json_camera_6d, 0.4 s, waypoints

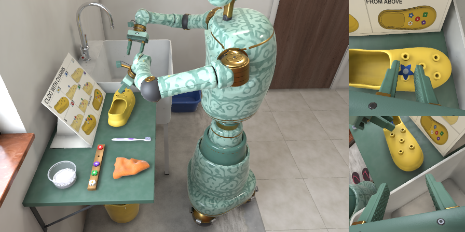R -219 -341 1535, -21 98 -1, -95 -21 23, 60. L -263 -137 1415, -56 52 65, 27 -62 73, 25. Base. Camera 939, 0 -77 -64
{"right": {"position": [-0.219, -0.341, 1.535], "rotation": [-0.227, -0.061, -0.972, -0.950, -0.206, 0.234], "gripper": 0.060}, "left": {"position": [-0.263, -0.137, 1.415], "rotation": [-0.781, -0.588, -0.210, 0.273, -0.623, 0.733], "gripper": 0.025}, "base": [0.000, 0.000, 0.000]}

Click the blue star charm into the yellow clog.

{"right": {"position": [-0.219, -0.341, 1.535], "rotation": [-0.227, -0.060, -0.972, -0.950, -0.206, 0.234], "gripper": 0.060}, "left": {"position": [-0.290, -0.131, 1.426], "rotation": [-0.781, -0.588, -0.210, 0.272, -0.624, 0.733], "gripper": 0.000}, "base": [0.000, 0.000, 0.000]}
